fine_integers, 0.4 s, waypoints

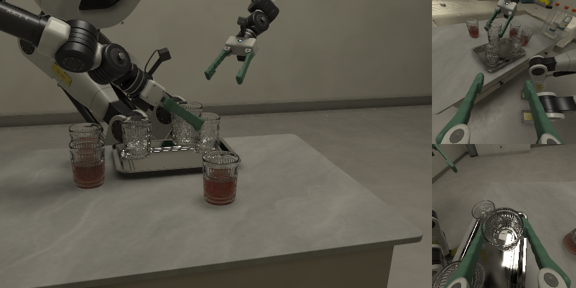R 451 -213 126, 37 71 -60, 89 -46 0, 77. L 369 117 168, 0 -83 -56, -100 0 0, 96. Camera 1083 -1177 468, -47 82 -34, 86 50 2
45115,-21340,12610,-21031,-12772,-10491,7745,36916,11653,16847,16360,-16291,8676,9586

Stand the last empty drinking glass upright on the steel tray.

45107,-21439,9959,-21159,-12642,-10585,5813,36947,11606,16913,16352,-16248,8675,9586
